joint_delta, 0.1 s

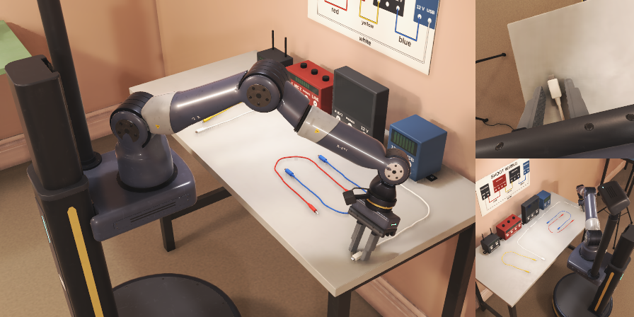R joints 50 73 41 -18 80 132, 385 -492 816, -37 -3 -93, -6 100 -1, 29. Torso joints 495. Base. Camera -346 -1253 1797, 40 72 -56, 86 -51 -5

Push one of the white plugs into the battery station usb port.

R500502496500503499471 B500500500
